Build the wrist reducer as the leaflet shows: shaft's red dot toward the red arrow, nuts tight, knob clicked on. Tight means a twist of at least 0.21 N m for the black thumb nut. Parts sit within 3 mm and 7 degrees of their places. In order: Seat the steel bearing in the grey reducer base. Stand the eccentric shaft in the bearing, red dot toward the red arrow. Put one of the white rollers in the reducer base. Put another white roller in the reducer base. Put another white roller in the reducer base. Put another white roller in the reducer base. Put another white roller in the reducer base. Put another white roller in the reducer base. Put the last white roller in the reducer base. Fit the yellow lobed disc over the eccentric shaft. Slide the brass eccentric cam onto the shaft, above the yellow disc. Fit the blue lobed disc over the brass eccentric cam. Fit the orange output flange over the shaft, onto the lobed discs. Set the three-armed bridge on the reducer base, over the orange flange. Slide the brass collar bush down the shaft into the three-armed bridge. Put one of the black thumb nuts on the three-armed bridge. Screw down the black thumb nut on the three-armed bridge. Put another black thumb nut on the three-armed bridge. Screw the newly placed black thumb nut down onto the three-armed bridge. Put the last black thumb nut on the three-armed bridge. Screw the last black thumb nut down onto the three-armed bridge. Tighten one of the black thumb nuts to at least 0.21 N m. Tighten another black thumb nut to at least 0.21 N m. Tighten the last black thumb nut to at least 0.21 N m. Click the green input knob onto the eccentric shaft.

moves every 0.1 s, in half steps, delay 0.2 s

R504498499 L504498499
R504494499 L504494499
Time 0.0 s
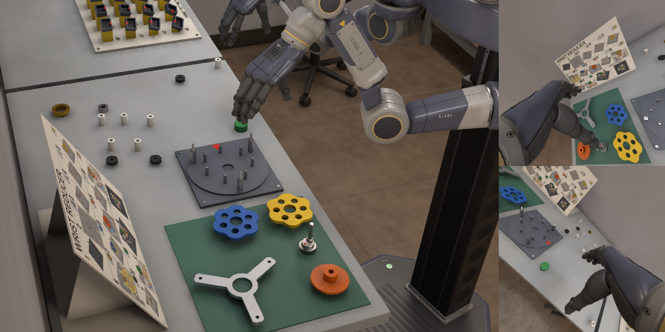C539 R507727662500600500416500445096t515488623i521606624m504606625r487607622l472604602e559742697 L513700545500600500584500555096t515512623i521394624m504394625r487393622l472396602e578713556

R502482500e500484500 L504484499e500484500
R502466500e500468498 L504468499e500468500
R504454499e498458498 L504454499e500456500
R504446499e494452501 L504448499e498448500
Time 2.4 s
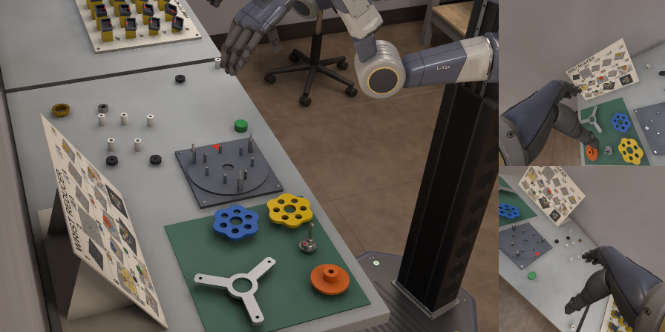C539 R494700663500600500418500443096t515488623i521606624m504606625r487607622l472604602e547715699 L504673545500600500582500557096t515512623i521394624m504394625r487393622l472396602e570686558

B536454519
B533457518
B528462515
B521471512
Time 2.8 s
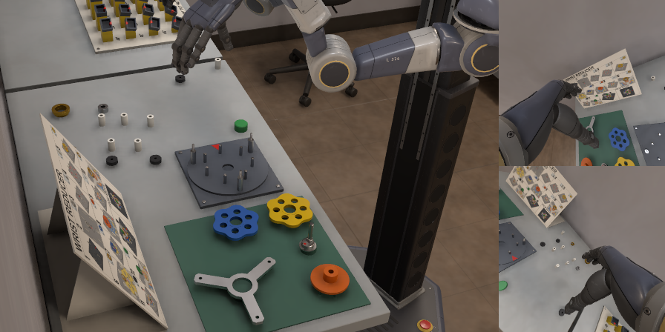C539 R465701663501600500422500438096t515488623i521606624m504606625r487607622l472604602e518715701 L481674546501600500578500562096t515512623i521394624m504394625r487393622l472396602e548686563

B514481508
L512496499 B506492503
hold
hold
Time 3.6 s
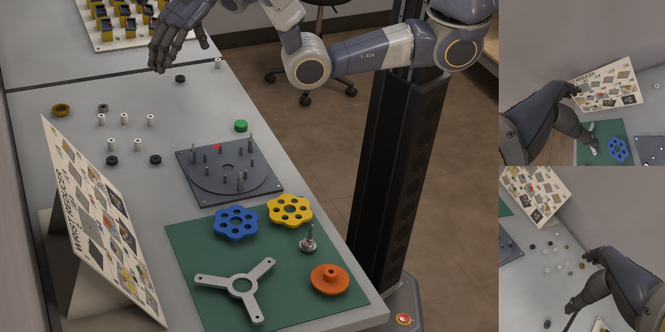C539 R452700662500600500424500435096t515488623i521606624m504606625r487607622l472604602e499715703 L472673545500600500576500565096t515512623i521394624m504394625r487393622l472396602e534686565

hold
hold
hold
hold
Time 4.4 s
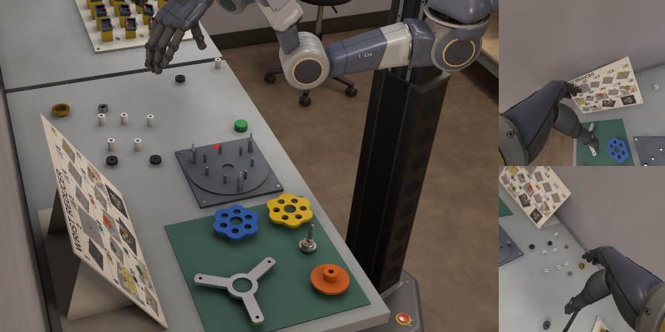C539 R451700662500600500424500436096t515488623i521606624m504606625r487605622l472604602e498715703 L471674546500600500576500565096t515512623i521394624m504394625r487393622l472396602e534686565

Rr502459450l507444459
Rr501485463l502473455
Rr501498482l501496474
hold
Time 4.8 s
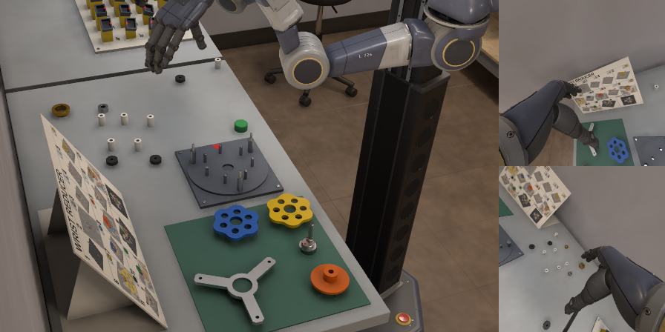C539 R451700662500600500424500436096t515488623i523606624m506606625r489541578l479538578e498715703 L471673546500600500576500565096t515512623i521394624m504394625r487393622l472396602e534686565

R502502500t500503501i500494501m500497500r500500496l501501496
R491518498t500511501i500485501m500488500r500500498e514504509
R478540494t500511501i500486501m500488500e529506520
R462568494500498500500t500512500i501489500m500488500e535520511
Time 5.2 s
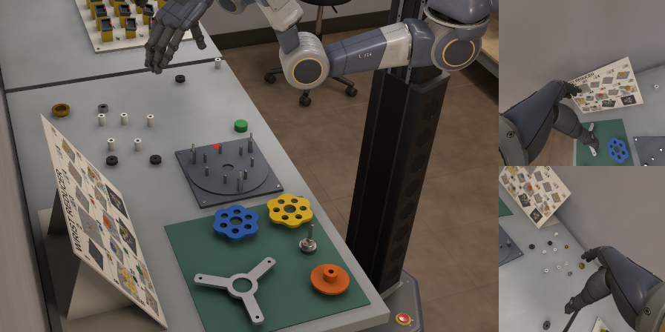C539 R451701662500600500424500435096t515490624i523601625m506604625r490540567l479539561e499716702 L471674546500600500576500565096t515512623i521394624m504394625r487393622l472396602e534686565

R447592491t500511500i501489500m500488500e528538488
R438604489498498502500t500512500i500489500m500488500e519554463
R436608487t500513500i500490500m500488500
R436610487500498502500t500511500i500495500m500495500
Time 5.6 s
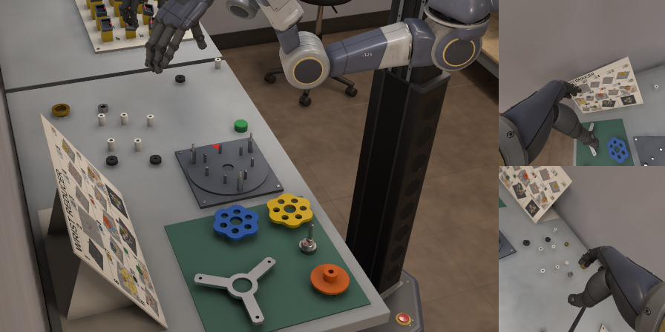C539 R440718660501600500424501435064t515506624i524583626m506587625r490540566l479539560e505720704 L471673546500600500576500565096t515512623i521394624m504394625r487393622l472396602e534686565

R436610487500496502500t500503500i500497500m500495500
R436610487500496502500t500502500m500496500
R436608489t500505499i500495499m500496499r500500499l500500499
R438606489500498502500t500501500i500499500m500499500r500501500e485506477
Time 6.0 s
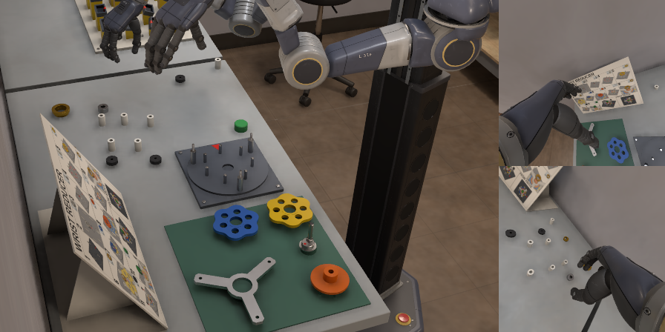C539 R425743658501600499426500433045t515516624i524576626m506578625r490540566l479539560e507729695 L471674546500600500576500565096t515512623i521394624m504394625r487393622l472396602e534686565

R442600488t500501500e479500478
R461578492t500499500i500502500r500500501e486502481
R485556495
R498528498
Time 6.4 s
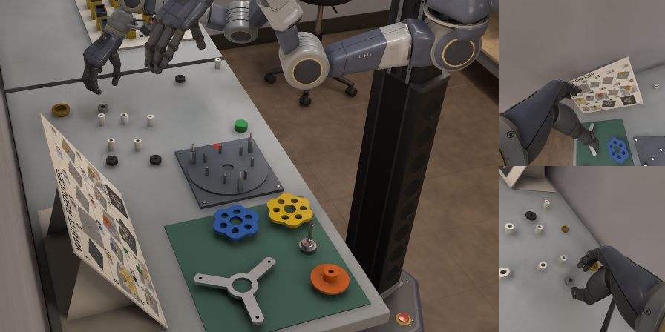C539 R412766655501600500427501432041t515518624i524575626m506576625r490541566l479539559e503731690 L471674546500600500576500565096t515512623i521394624m504394625r487393622l472396602e534686565

R502506500
R504498499500498502500
hold
R502498500
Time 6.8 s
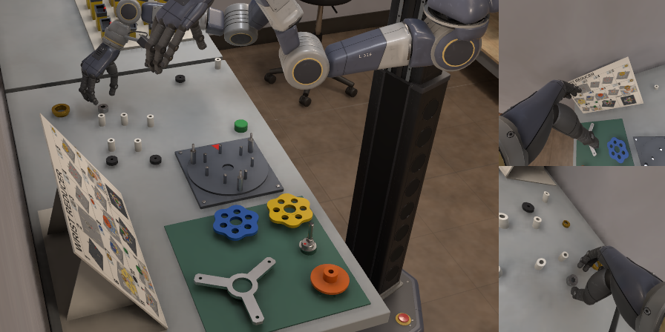C539 R410771655500600500427500432042t515518624i524575625m506576625r490540567l479539559e503732688 L471673546500600500576500565096t515512623i521394624m504394625r487393622l472396602e534686565

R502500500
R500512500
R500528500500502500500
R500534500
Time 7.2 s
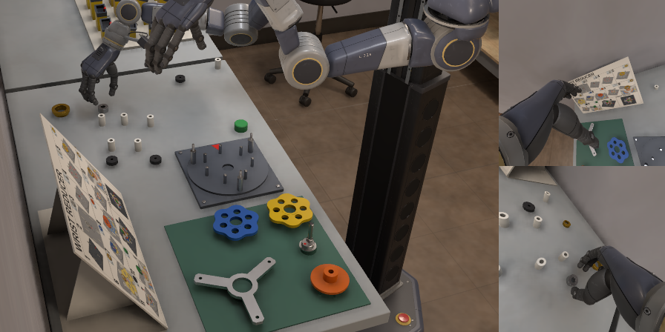C539 R410772655500600500427500431042t515518624i524575625m506576625r490540567l479539559e503732688 L471674546500600500576500565096t515512623i521394624m504394625r487393622l472396602e534686565

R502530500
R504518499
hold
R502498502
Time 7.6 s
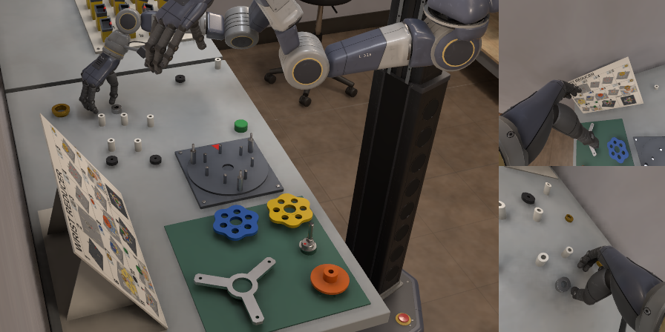C539 R410779655500600500427500432042t515518624i524575625m506576625r490540567l479539559e503733686 L471674546500600500576500565096t515512623i521394624m504394625r487393622l472396602e534686565

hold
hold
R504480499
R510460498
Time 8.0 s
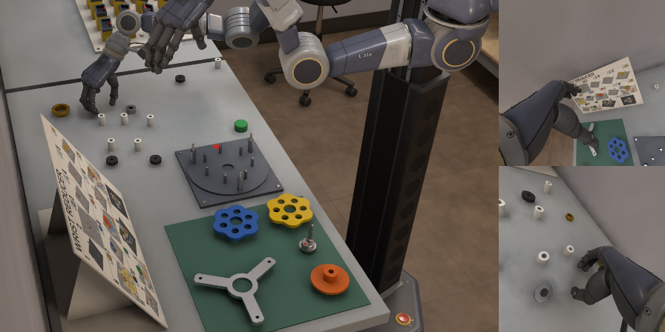C539 R410779655500600500427500432042t515518624i524575625m506576625r490540567l479539559e503733686 L471673546500600500576500565096t515512623i521394624m504394625r487393622l472396602e534686565

R537454500
R564456503
R580466501500498500500e557526506
R580480499e557526500
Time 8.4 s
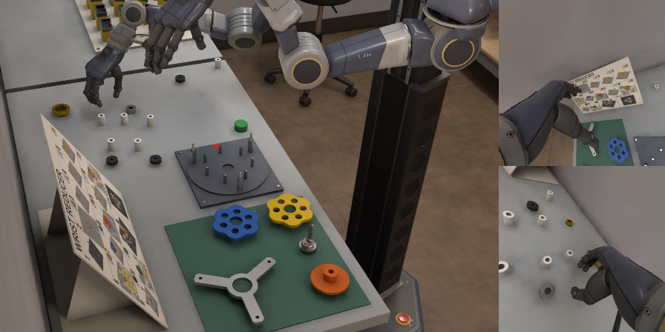C539 R415772655500600500427500432042t515518624i524575625m506576625r490540567l479539559e506734687 L471674546500600500576500565096t515512623i521394624m504394625r487393622l472396602e534686565

R555502498
R526520498
R510518500
hold
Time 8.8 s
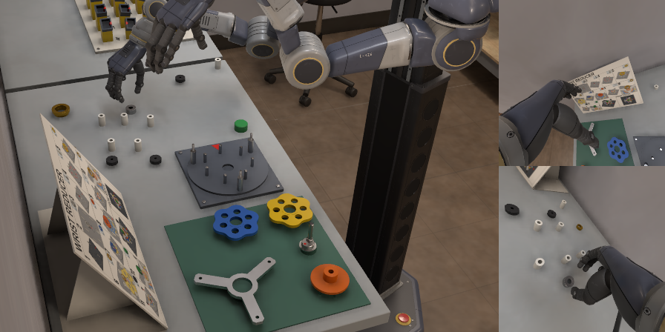C539 R428769655499600500427499431042t515518624i524575625m506576625r490540567l479539559e518740686 L472673546500600500576500565096t515512623i521394624m504394625r487393622l472396602e534686565

hold
hold
hold
hold
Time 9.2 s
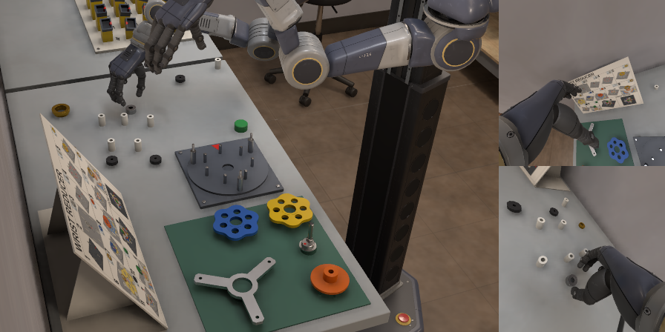C539 R429771655500600500427500431042t515518624i524575625m506576625r490540567l479539559e519741686 L471674546500600500576500565096t515512623i521394624m504394625r487393622l472396602e534686565

R504498499
R504496499
hold
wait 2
R502516500
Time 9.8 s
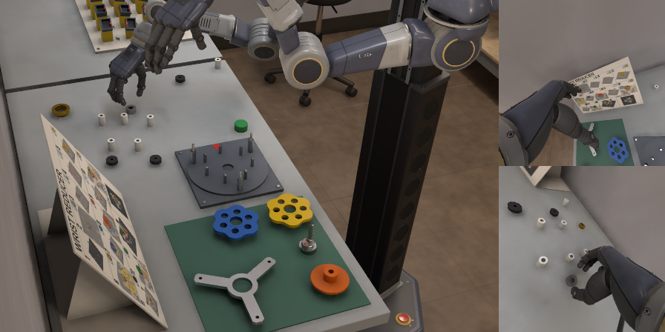C539 R429771655500600500427500431042t515518624i524575625m506576625r490540567l479539559e519741686 L471674546500600500576500565096t515512623i521394624m504394625r487393622l472396602e534686565

R502532502
R504536499
R504530499
R504518499
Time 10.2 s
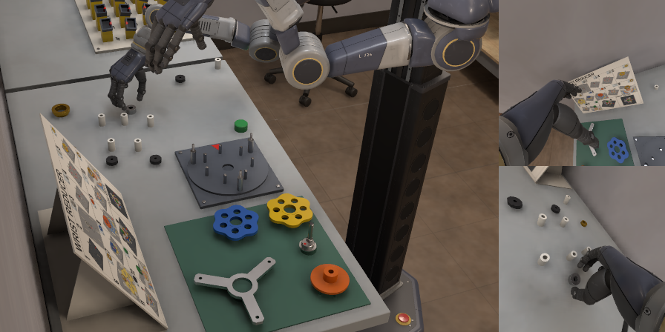C539 R429776655500600500427500431042t515518624i524575625m506576625r490540567l479539559e520742685 L471674546500600500576500565096t515512623i521394624m504394625r487393622l472396602e534686565

hold
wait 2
Rt500505500i500495500m500495500
hold
Ri500495500m500495500
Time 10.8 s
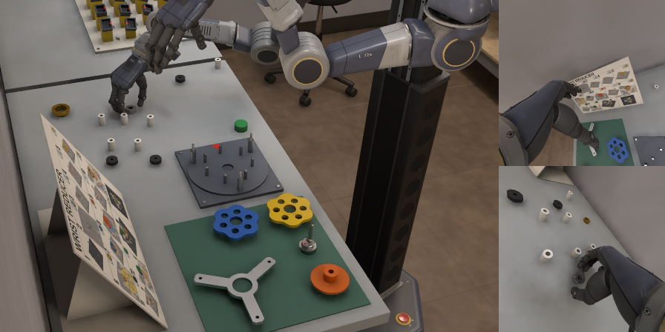C539 R429779655500600500427500431042t515518624i524575625m506576625r490540567l479539559e521743683 L471674546500600500576500565096t515512623i521394624m504394625r487393622l472396602e534686565

Rt500503500i500495500m500495500
Rt500503500i500495500m500495500
Rt500503500i500495500m500495500
Rt500503500i500495500m500495500
